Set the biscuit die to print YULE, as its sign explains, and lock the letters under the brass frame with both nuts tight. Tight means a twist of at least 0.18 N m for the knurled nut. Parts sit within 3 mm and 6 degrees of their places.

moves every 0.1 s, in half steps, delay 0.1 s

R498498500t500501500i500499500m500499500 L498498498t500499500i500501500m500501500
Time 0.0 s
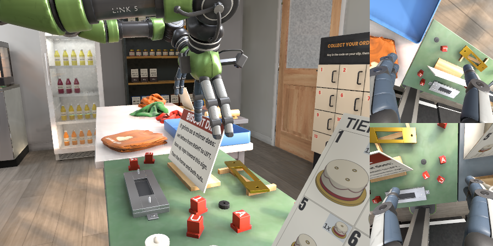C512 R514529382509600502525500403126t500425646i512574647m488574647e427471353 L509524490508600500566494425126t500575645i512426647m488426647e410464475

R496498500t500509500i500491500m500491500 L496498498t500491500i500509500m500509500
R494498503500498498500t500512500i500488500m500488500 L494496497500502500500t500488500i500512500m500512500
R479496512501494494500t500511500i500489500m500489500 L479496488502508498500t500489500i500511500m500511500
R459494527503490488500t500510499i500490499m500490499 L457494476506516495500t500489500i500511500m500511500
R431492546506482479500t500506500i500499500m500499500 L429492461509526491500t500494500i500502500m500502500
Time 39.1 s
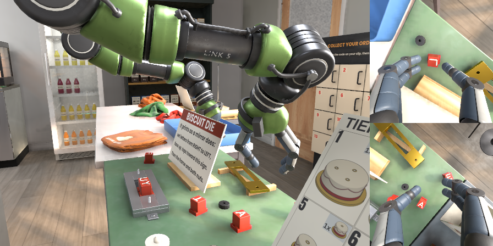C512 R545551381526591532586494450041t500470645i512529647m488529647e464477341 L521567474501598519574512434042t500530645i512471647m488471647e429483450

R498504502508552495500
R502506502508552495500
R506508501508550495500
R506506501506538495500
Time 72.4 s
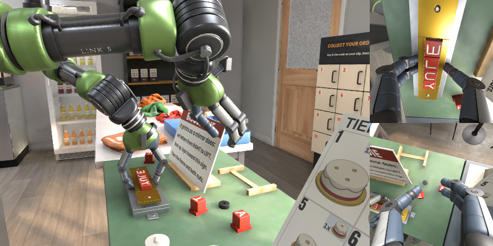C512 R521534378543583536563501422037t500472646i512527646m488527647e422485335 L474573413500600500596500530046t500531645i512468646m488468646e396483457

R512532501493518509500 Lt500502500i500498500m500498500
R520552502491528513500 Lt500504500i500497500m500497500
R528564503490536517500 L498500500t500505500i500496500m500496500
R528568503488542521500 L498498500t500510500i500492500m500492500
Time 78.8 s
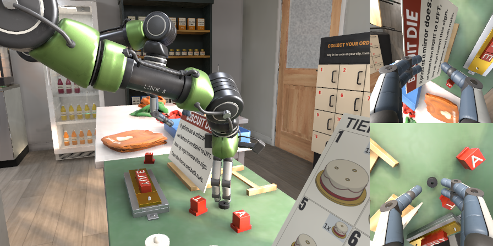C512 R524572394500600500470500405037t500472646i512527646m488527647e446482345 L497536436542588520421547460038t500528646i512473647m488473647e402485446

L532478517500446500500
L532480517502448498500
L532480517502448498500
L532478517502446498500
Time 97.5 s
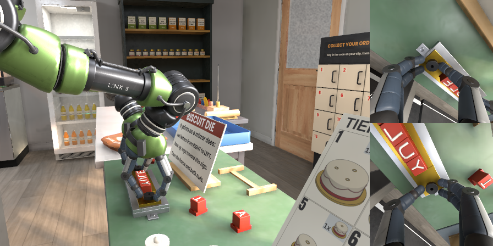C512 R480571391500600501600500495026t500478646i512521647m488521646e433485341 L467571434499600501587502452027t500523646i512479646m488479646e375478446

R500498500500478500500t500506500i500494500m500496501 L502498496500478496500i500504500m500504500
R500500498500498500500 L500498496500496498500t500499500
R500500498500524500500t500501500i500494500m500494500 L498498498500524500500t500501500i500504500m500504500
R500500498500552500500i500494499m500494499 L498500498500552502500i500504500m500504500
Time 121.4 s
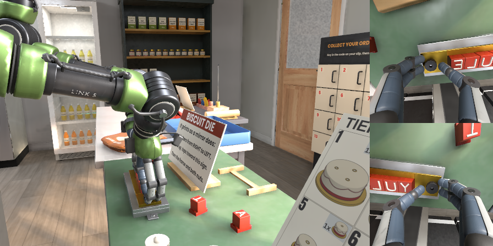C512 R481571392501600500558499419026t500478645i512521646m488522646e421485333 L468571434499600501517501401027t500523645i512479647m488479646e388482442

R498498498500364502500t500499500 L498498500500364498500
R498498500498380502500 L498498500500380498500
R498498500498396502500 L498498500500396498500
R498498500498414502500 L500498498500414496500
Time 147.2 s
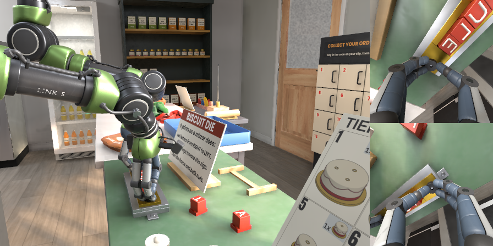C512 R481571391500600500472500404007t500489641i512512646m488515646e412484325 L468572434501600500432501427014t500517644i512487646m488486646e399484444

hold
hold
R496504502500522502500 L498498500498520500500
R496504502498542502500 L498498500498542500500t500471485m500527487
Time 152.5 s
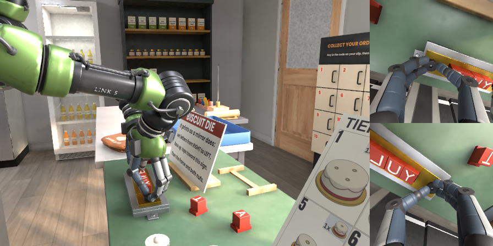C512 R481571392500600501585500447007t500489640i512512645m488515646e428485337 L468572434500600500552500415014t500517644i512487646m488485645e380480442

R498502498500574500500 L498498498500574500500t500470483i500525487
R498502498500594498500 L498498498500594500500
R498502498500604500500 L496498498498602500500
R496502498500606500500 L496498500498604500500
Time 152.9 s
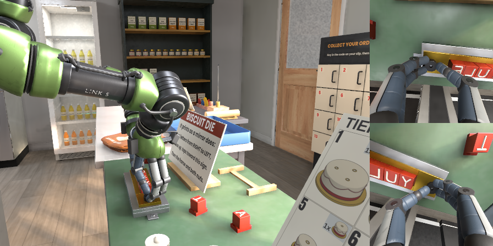C512 R481571392500600500565500424007t500488641i512511645m488515646e424485335 L468572434500600501524501403014t500517644i512487646m488485645e385482441

R496502498500608500500 L496498500498604500500
R496502500500608500500 L496498500498606500500
R496502500500608500500 L496498500500606500500
R496502500500606500500 L496498502500606502500
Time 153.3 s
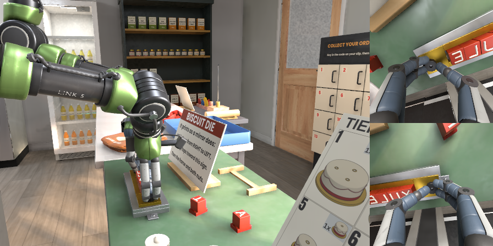C512 R481571392500600500515500401007t500488641i512511645m488515646e416485329 L468572434501600500469501405014t500517644i512487646m488485645e393484443

R496502500500604500500 L496498502500602502500
R496504500500600500500 L496498502500600502500
R496502500502592500500 L496498502500590502500
R496502502502564500500 L496498502500564502500
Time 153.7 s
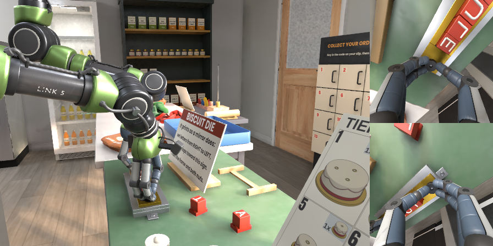C512 R481571391500600499460499408007t500488641i512511645m488515645e412484325 L468572434501600500424501435014t500517644i512487646m488485645e400485444

R496502502502538500500 Lt500471484i500526487m500525488
hold
hold
hold
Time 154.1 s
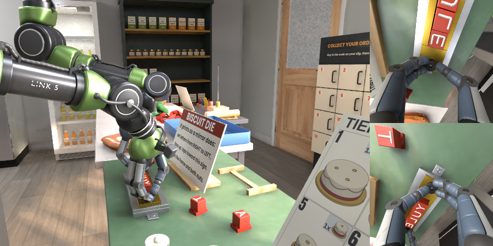C512 R481571391500600500437500422007t500488641i512511645m488515645e412484323 L468572434500600500409500459014t500517643i512487646m488485646e403485445

hold
hold
Rt500522488i500479489m500476489 L498500502t500479490i500519491m500518492
R498500500t500514494i500487493m500484493 Lt500494498i500506498m500506498
Rt500499502i500501499m500497499 Lt500501500i500499500m500499500
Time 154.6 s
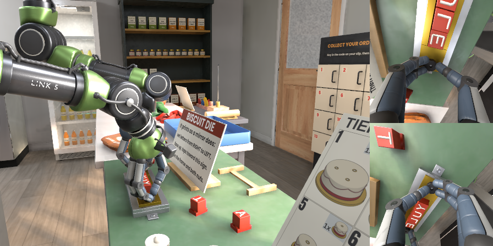C512 R481571391500600500436500423007t500488641i512511645m488515645e412484323 L468572434499600500409500459014t500517643i512487646m488485646e403485445

R500500498t500490504i500509501m500506501 Lt500502500i500498500m500498500
R500500500t500488505i500511502m500507501 L498500500t500502500i500498500m500498500
Rt500486505i500512503m500507501
R498502502t500487504i500506501 L498498500m500499500
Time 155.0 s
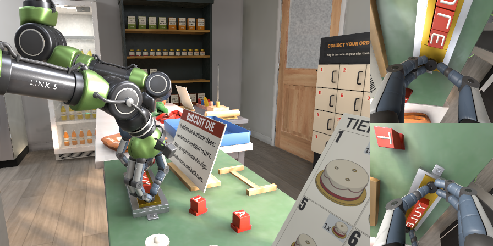C512 R481571391500600500436500423016t500485643i512517645m488518646e411483323 L467572434500600500409500459019t500520644i512484646m488483646e403485445

R496500504500496500500t500496501i500501500m500501500 L498496502500494498500
R494498505500472500500t500501500 L498496502500472498500t500499500
R496498502500446500500t500504499 L498496500500446500500
R496498500500420500500 L498498500500420500500
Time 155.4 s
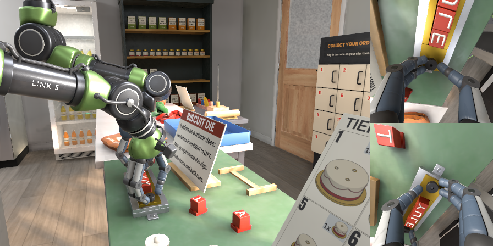C512 R481571392500600500438500421031t500474646i512522647m488522646e412484323 L467571434500600500410500456021t500521644i512484646m488482646e403485445

R498498502500400500500 L500498500500400500500
R498498502502386500500 L500498500500386500500
R500498504504378500500 L500500500500380500500t500500499
R500498504504374500500 L500498498500376500500
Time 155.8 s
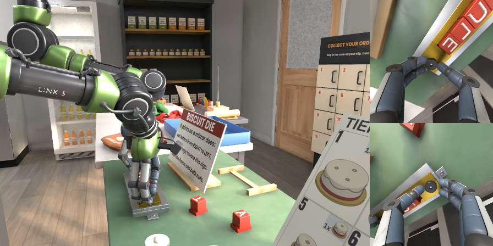C512 R480571391499600498480498402027t500477646i512522646m488522646e413484326 L467571434500600500440500420020t500520644i512484646m488482646e398484444

R500498504504374500500 L500498498500376498500t500499499
R500498502502374500500 L498498498500374498500
R498498500502374500500 L498498500500374498500
R498498500500386502500 L498500500498386498500
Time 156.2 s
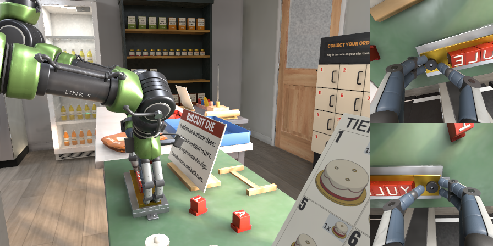C512 R481571392500600500545499411027t500477645i512522646m488522646e420485332 L468571434500600501501501400020t500520643i512484646m488482646e388482442

R498500500500418502500 L500502500498418498500
R498502500500452502500 L500502500500452498500
L500502500
hold
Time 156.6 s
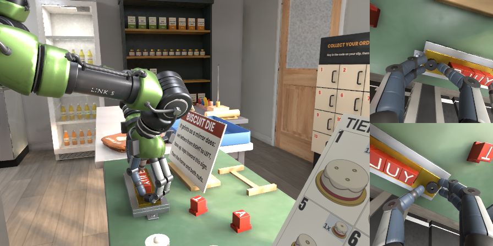C512 R481572392500600500582500443027t500477645i512522646m488522646e428485337 L468571434500600500549500413020t500520643i512484646m488482646e381480441

R498500498500496500500 L498502498500498500500t500500501
Rt500505500i500495500m500495500 Lt500505502i500504500m500504500
hold
Rt500505500 L498500500
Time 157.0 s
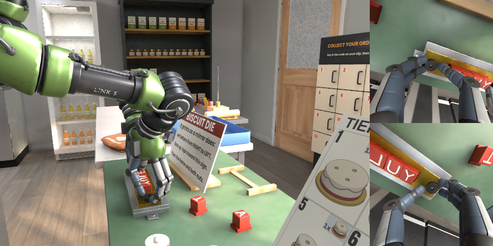C512 R480572392500600500585500447026t500478645i512521646m488521646e428485337 L468572434500600500552500415021t500521644i512484646m488482646e380480442

Rt500505500i500495500m500495500 Lt500491498i500506498m500506498
Rt500500499i500495500m500501500 Lt500477491i500515493m500515493
Rt500503499i500498499m500497499 Lt500467483i500524488m500524488
Rt500517493i500488495m500487495 Li500523488
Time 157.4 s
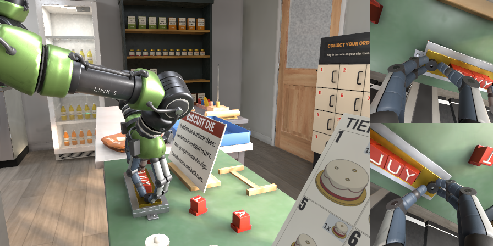C512 R480572392500600500585500447018t500482646i512517647m488518647e428485337 L468572434500600500552500415016t500520644i512487646m488485646e380480442

Rt500529485i500480490m500478490 Lt500471485i500524488m500524489
Rt500526487i500481492m500480492 Li500525488
Rt500528485i500480491m500478491
Rt500529484i500477490m500475489
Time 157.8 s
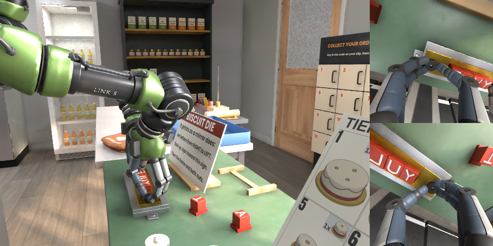C512 R480572392500600500585500447013t500485644i512515646m488516646e428485337 L468572434500600500552500415014t500517643i512487645m488486645e380480442

R500500498500502500500t500530482i500476488m500474487 L498500500500502500500
R500500498500516500500i500476489 L498500500500514500500
R500502498498544500500t500527485i500478489 L498500500500542500500
R500504498498572500500t500525485i500478489m500476488 L498500498500572500500
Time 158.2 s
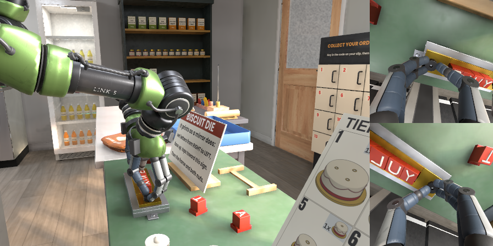C512 R481571392500600501583501444007t500489642i512512645m488515646e428485337 L468572434500600500549500413014t500517643i512487646m488486645e381480442

R500504498498592500500 L498500498500592500500
R500504498500602500500 L498498500500602500500
R498504498500606500500 L498498500500604500500
R498504498500606500500 L498498500500604500500
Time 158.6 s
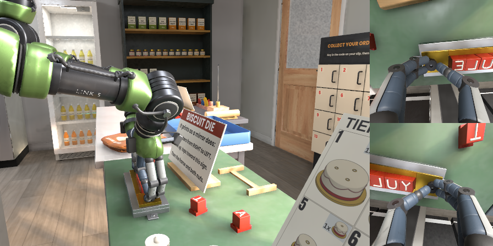C512 R481571392500600500549500413007t500489642i512512645m488515646e423485334 L468572434500600500505500400014t500517643i512487646m488486645e387482442

R498504498500608500500 L498500500500606502500
R498504498500608500500 L498500500500606502500
R498504498500608500500 L498500500500606502500
R496504498500606500500 L498498500500604502500t500473486i500526486m500524488
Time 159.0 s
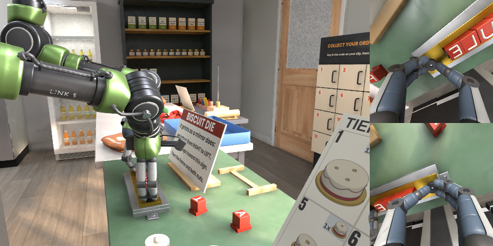C512 R481571392500600500495500400007t500489642i512512645m488515646e415485328 L468572434501600500451501413014t500517643i512487646m488486645e395484443

R496504498500602500500 L498500500500600502500
R496504498500592500500 L498500500500590502500
R496504500502566500500 L498498500500566500500
hold
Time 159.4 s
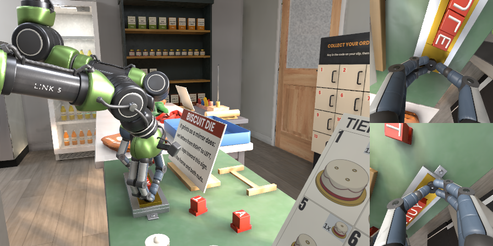C512 R481571391500600500446499416007t500489642i512512645m488515646e412484324 L468572434500600500414500449014t500517643i512487646m488486645e402485445

R496504502500518500500 L498500500500516500500
hold
hold
hold
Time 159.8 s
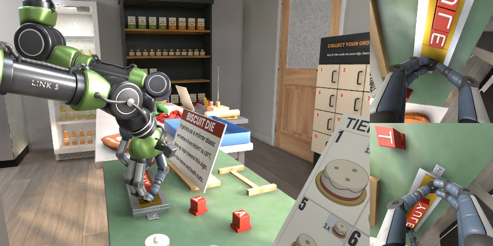C512 R481571391500600500436500423007t500489642i512512645m488515645e412484323 L468572434500600500409500459014t500517643i512487646m488486645e403485445

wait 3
R496502500t500522488i500481490m500478490 Lt500486495i500514494m500513495
R498500500t500510496i500491496m500489496 Lt500501500i500501500m500501500
Rt500494502i500504500m500501500 Lt500501500i500499500m500499500
R500500500t500488504i500509501m500506501 Lt500501500i500498500m500498500
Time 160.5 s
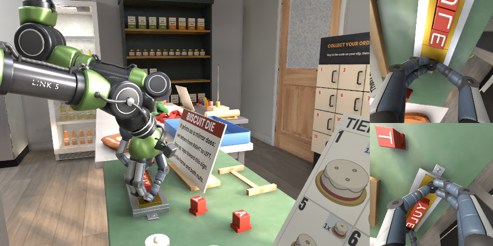C512 R481571391500600500436500423007t500489642i512512645m488515646e412484323 L468572434500600500409500459015t500519643i512487646m488486646e403485445

R500500500t500486504i500510501m500507501
Rt500485504i500510502m500506501 L498500502
R498500500t500493502i500504501 L498498502
R496500502500496500500t500499500i500501500m500501500 L498496502500496500500t500500499
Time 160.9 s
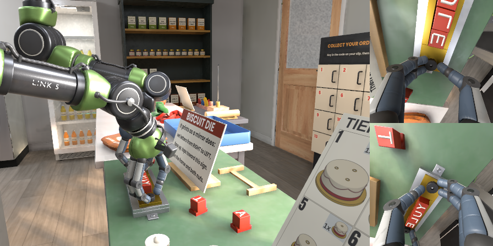C512 R481571391500600500436500423027t500477646i512521646m488521646e412484323 L468572434500600500409500459019t500520643i512485646m488483646e403485445

R494500501500472500500t500503500i500499500m500499500 L498496500500472500500
R494500501500444500500t500503499 L498496500500444500500
R496500500500418500500i500499500 L498498500500416500500
R498498502502398500500 L500498500500398500500
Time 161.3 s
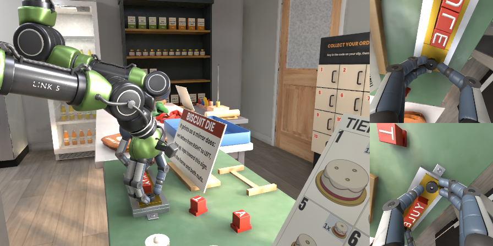C512 R481571391499600499445499417028t500477646i512522647m488522647e412484323 L467571434500600500414500449020t500520643i512484646m488483646e402485445

R498498504502384500500 L500498498500384500500
R500496504504376500500 L498498498500378500500
R500496504504374500500 L500498498500376500500
R500496504504372500500 L500498498500374498500
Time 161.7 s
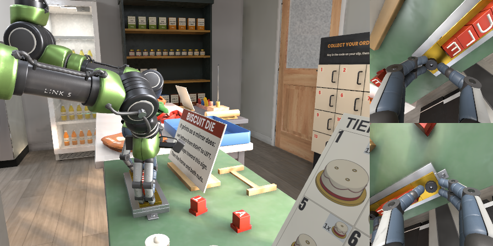C512 R480572391499600498498498400027t500477645i512522647m488521647e415484328 L468571434500600501455501411019t500520643i512484646m488483646e396484443

R498498502502374500500 L500498500500374498500
R498498500502374500500 L498498500500374498500
R498500498500390502500 L498500500498390498500t500498500
R498502498500420502500 L498502500498422498500
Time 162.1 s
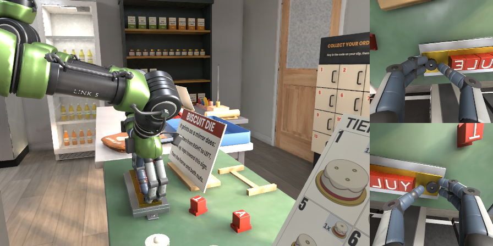C512 R481571392501600500560499420027t500477645i512522647m488521647e423485334 L468571434499600501520501402020t500520643i512485646m488483646e386482442

R498502500500454502500 L500502498500454498500
R498502500
hold
L498502500t500498500
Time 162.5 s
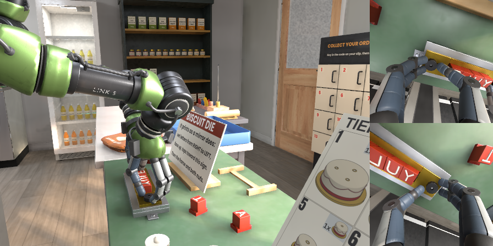C512 R481572392500600500584500446027t500477645i512522647m488521647e428485337 L468571434500600500552500415018t500519643i512484646m488483646e381480442

Rt500504500i500495500m500495500 Lt500495500i500507498m500507498
Lt500483494i500517494m500517494
Rt500504500i500495500m500495500 Lt500472485i500525488m500525488
Rt500504500i500495500m500500499
